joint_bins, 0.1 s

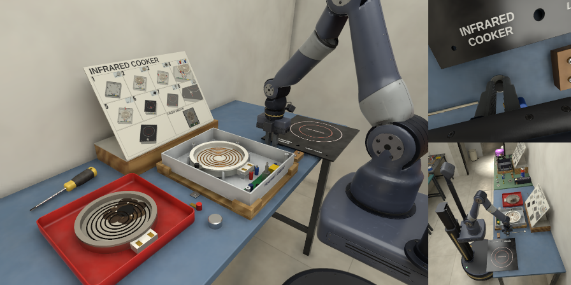R joints 14 35 103 0 42 -105, 434 -95 3, -1 0 -100, -100 -1 1, 14. Torso joints 461. Base. Camera 41 719 466, 57 -69 -45, -77 -63 0

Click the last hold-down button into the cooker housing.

128 119 125 128 140 128 0 128 128 128 128
